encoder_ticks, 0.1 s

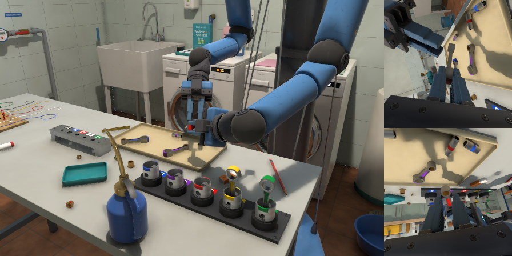R joints -7 -31 118 28 -46 -40, 378 -106 102, 62 41 -67, -57 82 -2, 20. L joints -10 14 63 69 -91 -34, 438 -60 104, -26 -90 -35, 42 22 -88, 14. Torso joints 791. Base. Camera 1036 437 441, -70 -59 -40, -64 77 0
1973,1697,3391,2366,1523,1589,20,1932,2203,2766,2834,1016,1656,14,791,0,0,2048

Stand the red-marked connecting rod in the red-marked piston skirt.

1957,1697,3434,2299,1431,1711,20,1956,2208,2829,2774,986,1608,0,791,0,0,2048
